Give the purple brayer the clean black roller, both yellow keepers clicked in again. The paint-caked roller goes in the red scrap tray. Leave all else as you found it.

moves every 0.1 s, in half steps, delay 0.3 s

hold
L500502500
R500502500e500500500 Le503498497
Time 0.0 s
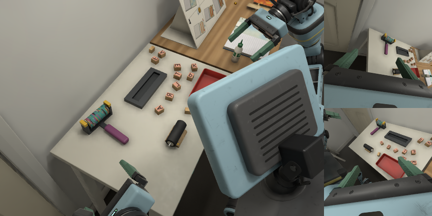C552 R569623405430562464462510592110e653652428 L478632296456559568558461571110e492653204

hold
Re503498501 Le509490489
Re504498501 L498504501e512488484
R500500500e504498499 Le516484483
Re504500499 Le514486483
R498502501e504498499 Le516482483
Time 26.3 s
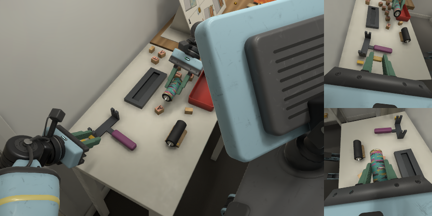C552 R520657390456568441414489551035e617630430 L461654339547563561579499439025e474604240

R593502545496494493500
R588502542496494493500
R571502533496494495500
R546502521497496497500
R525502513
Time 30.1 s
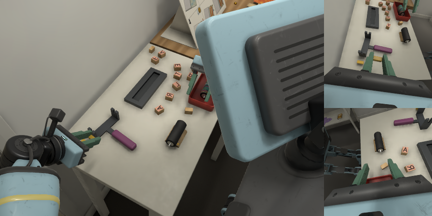C552 R537659380467568435411500546055e630630429 L462654339547564561579499439025e474604240

R471506453
R484502476
R493500490
hold
hold
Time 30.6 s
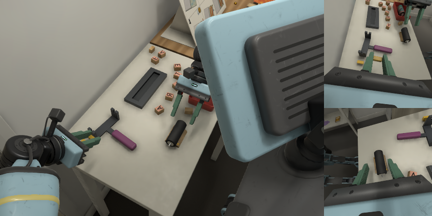C552 R524661360466568436411499546055e611631429 L461654339547564561579499439025e474604240

hold
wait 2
R494520487
R487538477500502500500e482510497
R487544479e482510497
R492540488e491512499
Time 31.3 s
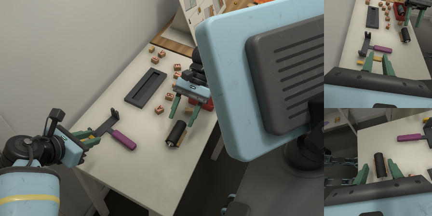C552 R523661359465568436411499547055e610631429 L462654339547563561579499439025e474604240

R498538494e497516499
R500532500e502514499
R501520502e502508499
hold
hold
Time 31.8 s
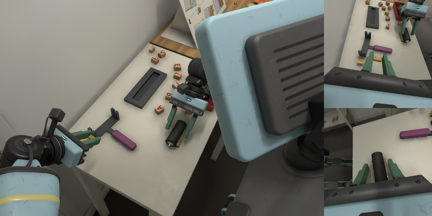C552 R520671355465568436412499547055e606634428 L462654339547563561579499439025e474604240

R500500500500500500460
R500500500500500500460
R500500500500500500460
R500500500500500500464
hold
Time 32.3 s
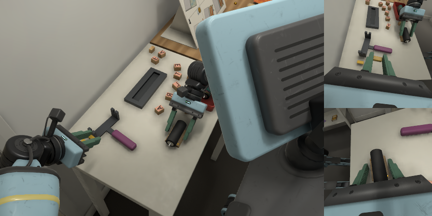C552 R520674355465568436412499547050e606635428 L462654339547563561579499439025e474604240

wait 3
R500470500
R496440499
R480424502501502502500
R458424507502504506500
R426452512505506509500e448474489
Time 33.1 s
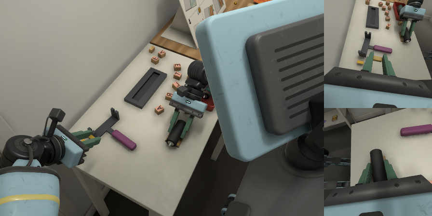C552 R520671355465568436412499547035e606635428 L461654339547564561579499439025e474604240

R400484514507508510500e431486481
R390504515508508512500e428498476
R388506516506510513500e431500473
R390510517506510513500e430502469
R388508518509510514500
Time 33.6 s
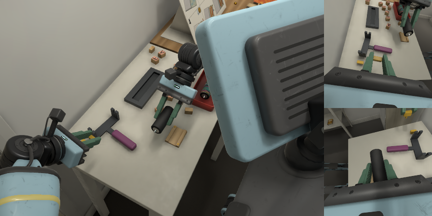C552 R505657357459568440414493551035e596628426 L462654339547564561579499439025e474604240

R388508518509510514500
R394506516508510512500
R416506513505508509500
R442504509504506507500
R468504506504504505500
